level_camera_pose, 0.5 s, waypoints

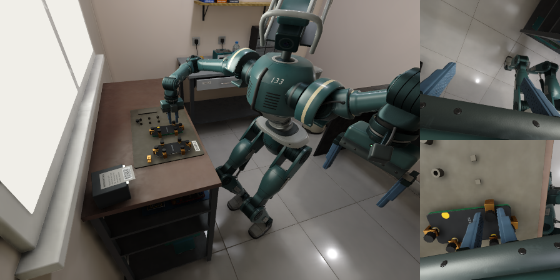R -173 599 909, 0 100 0, 92 0 40, 24. L 328 331 288, 0 100 0, -54 0 84, 110. Base. Camera 649, 2 62 78, 100 -4 0
R457650477500600500592500540024 L582583322500600500446500584110 B500500500

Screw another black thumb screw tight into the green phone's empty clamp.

R457648477501600500592499540024
